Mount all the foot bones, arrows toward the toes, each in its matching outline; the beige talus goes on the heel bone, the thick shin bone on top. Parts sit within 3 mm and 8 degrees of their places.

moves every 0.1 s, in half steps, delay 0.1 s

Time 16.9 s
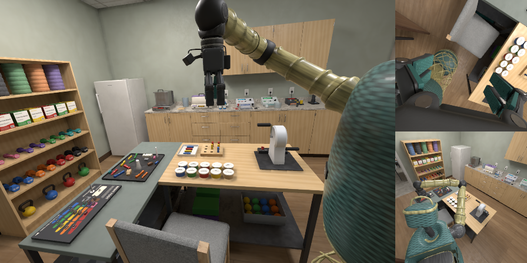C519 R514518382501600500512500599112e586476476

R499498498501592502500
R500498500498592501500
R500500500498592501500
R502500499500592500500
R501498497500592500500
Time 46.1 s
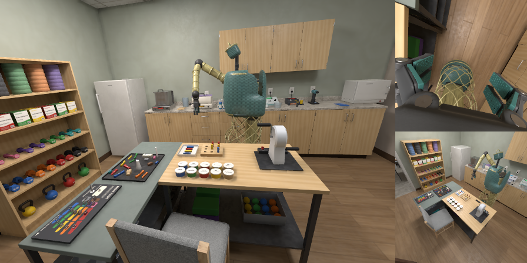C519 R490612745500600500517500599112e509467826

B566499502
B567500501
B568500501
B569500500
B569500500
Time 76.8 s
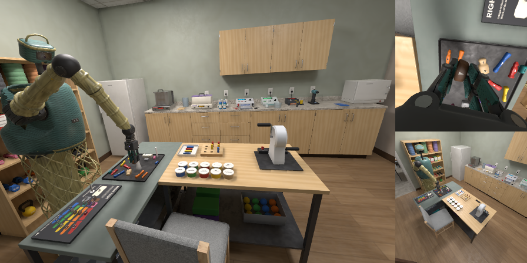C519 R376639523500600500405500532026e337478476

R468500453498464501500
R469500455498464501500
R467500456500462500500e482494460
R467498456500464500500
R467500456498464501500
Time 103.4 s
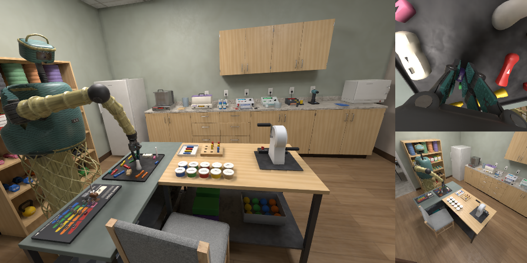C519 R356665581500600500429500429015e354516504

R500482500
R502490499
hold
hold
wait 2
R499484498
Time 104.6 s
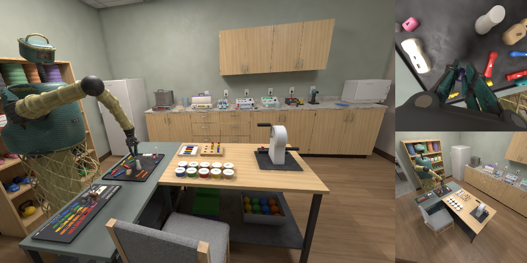C519 R354652574501600500426501433015e351503496

R479492394499522503500
R478498393500522500500
R477500393500522500500
R477500393498522501500
R478500393498524501500
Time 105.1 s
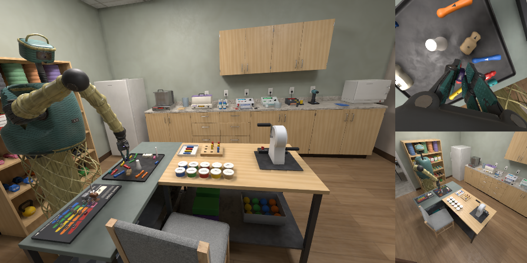C519 R348649545500600501414501449015e345495474

R478500393498524501500
R477500393498522501500
R478500393498522501500
R479500394500522500500
R478500395500522500500
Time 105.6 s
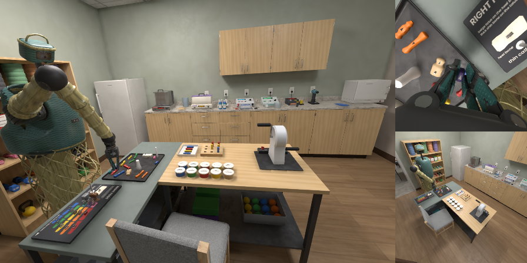C519 R342649516500600500405500470015e334491449

R478500393498522501500
R478500393498522501500
R478500393498522501500
R479498394498522501500e428494422
R478498393497524499500e422496422
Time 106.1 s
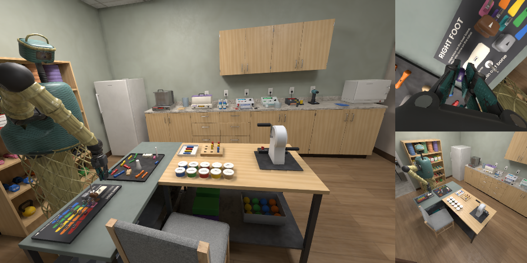C519 R335649486500600501400500490015e316489426

R478502395497522499500
R479508399498520501500
R484514408498520501500
R488522430498516501500
R491528455498510501500
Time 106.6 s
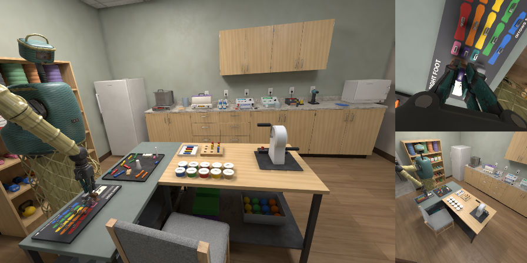C519 R329651458500600501401500511015e296489408

R496526478
R499518494
hold
hold
hold
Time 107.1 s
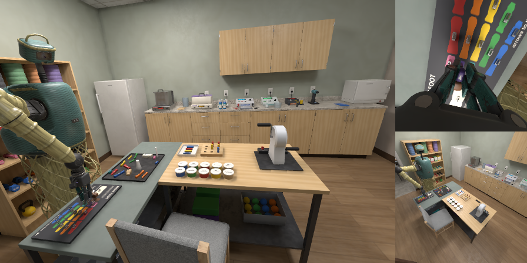C519 R328657451500600500401500516015e295493405

hold
hold
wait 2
R501502502
R501504502
R501506502
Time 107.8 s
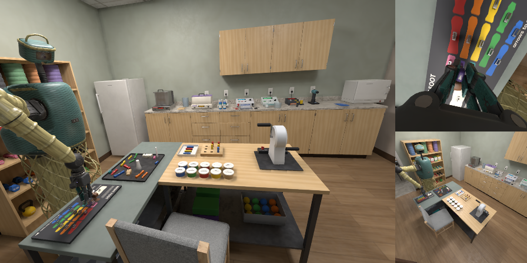C519 R328657451500600500401500516015e295493405

R500506500
R498506501
R498506501
R498506501
R501506502
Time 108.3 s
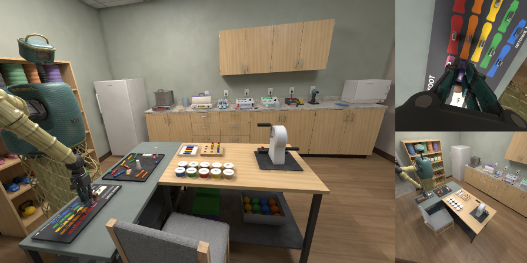C519 R328659451500600500401500516015e296495405

R501504502
R500504500
R498506501
R499506503
R501506502
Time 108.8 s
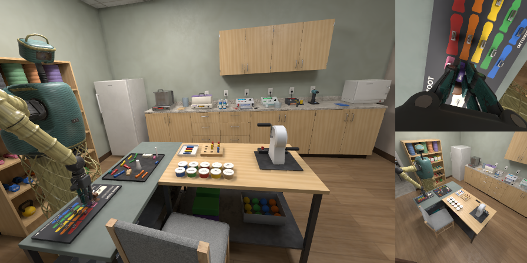C519 R328661451500600500401500516015e297496405

R501506502
hold
R501500502
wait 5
R499500503500500500510
R499500503500500500506
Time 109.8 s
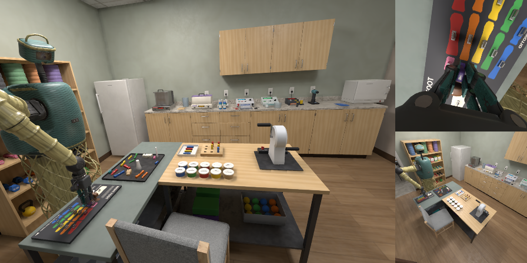C519 R328661451500600500401500516015e297497405

hold
R500498500
R500496500
R500484500
R499468503
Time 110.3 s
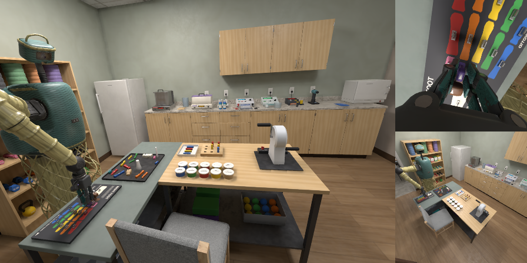C519 R328661451500600500401500516021e297497405

R503444510
R507426519
R518422540
R529430564500498500500
R536446583500496500500e531466545
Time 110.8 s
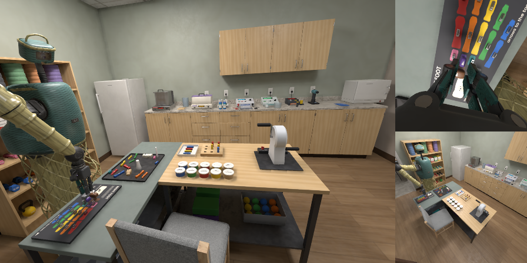C519 R330646456500600500401500516021e294483409

R540464590
R542478595500496500500
R543486597
R544492599500496500500
R544498599500496500504
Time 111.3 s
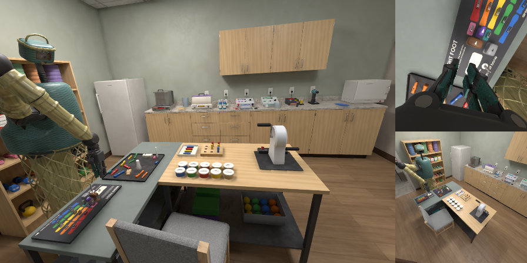C519 R341636480500600499401500512021e308477424

R542500600502496499500
R543500597
R543498597502496499500
R544498599
R541500598502496499500
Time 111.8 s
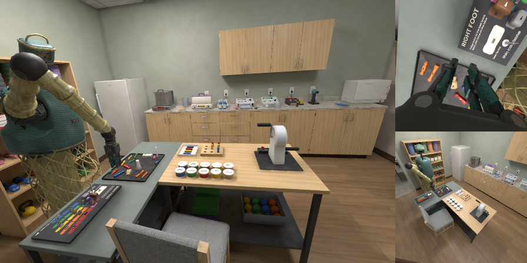C519 R354635507500600499400500509025e325480444

R543500597
R543500597502496499500
R543500597
R543500597500496500500e535522572
R543498597e533522571
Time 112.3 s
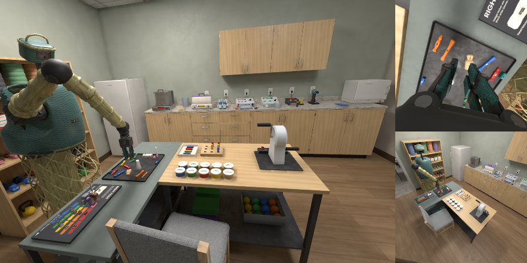C519 R366636534500600500400500506025e337485463

R542500600502496499500e531526567
R543500597e527526569
R542502595502496499500
R543502597
R541508598502496499500
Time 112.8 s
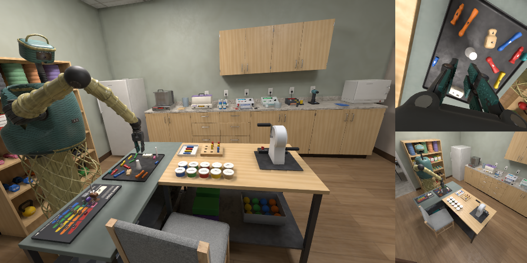C519 R378636561500600500400500502025e346493483

R542510595
R537516584499496498500
R530520570e513534563
R521520548e508526543
R512520525e505520524
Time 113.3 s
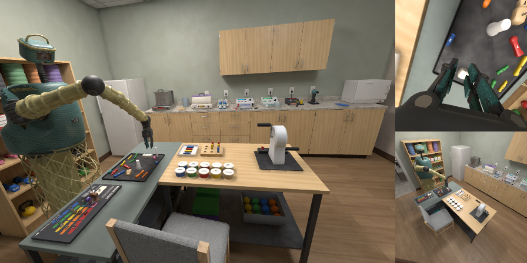C519 R389639585499600499400499499025e352505501

R505516511e503512510
R502510504e502506504
R500506500e500502500
R500502500
hold
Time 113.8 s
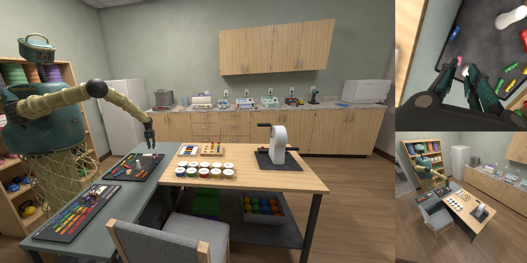C519 R391643589500600499400500499025e353508505

hold
hold
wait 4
R501514502500498500497
R503532501
R503544501
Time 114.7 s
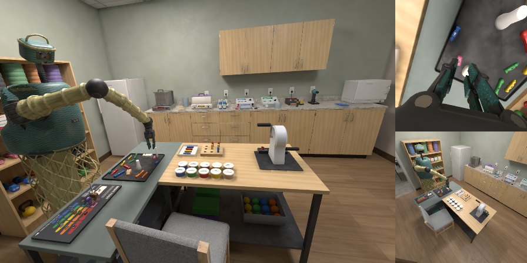C519 R391644589500600500400500498024e353509505

R503548501
R503550501
R503550501502498499500
R505550502e504534513
R503546501
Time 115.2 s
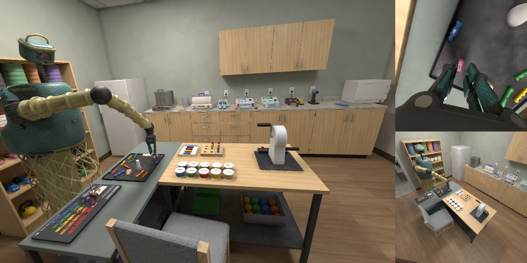C519 R392658589500600500400500497022e355520508

R501538502
R500530500
R500526500
R500522500
R500518500
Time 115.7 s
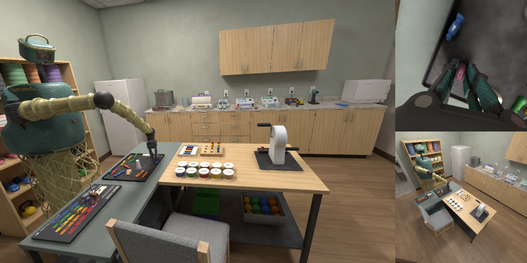C519 R393668589500600500400500497022e355527511

R500512500
R500506500
hold
hold
R500498500500500500486
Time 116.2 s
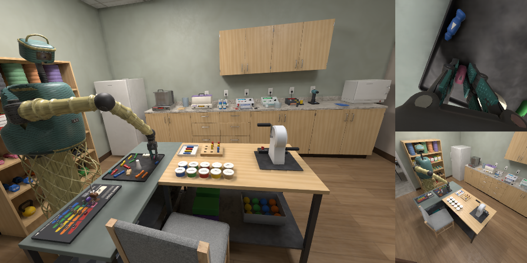C519 R393671589500600500400500497022e356530511

hold
hold
hold
R498494501
R498484501
R500474500
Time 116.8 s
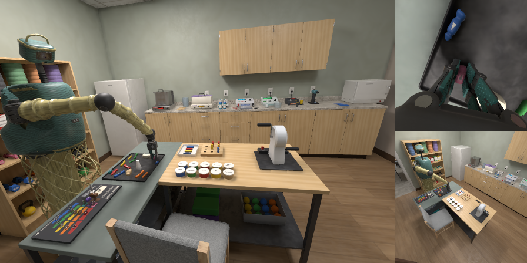C519 R393670589500600500400500497018e355529511

R500466500
R500468500
R500476500
R498486501
hold
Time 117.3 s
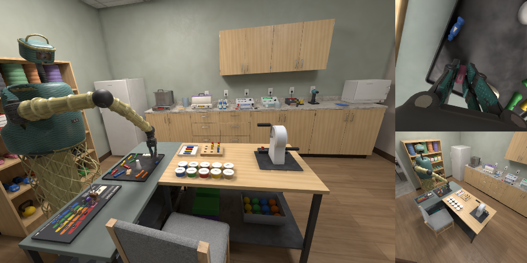C519 R393663589500600500400500497018e355524509

hold
hold
hold
R499484498
R497466490
R490448471e493446477
